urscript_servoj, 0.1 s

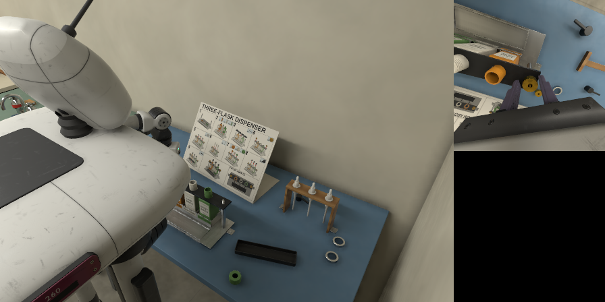R joints -100 109 88 121 73 83 -49, 561 255 143, -1 0 -100, -50 87 1, 38. Torso joints 628. Base. Camera -49 -482 852, 67 49 -56, 59 -81 -1
servoj([-1.7503, 1.8992, 1.5369, 2.1035, 1.2671, 1.4440, -0.8570])
rq_move(168)
set_torso([0.628])
set_base([0.000, 0.000, 0.0000])

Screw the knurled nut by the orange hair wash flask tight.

servoj([-1.7488, 1.9138, 1.5437, 2.1033, 1.2588, 1.4344, -1.3360])
set_base([0.000, 0.000, -0.0004])
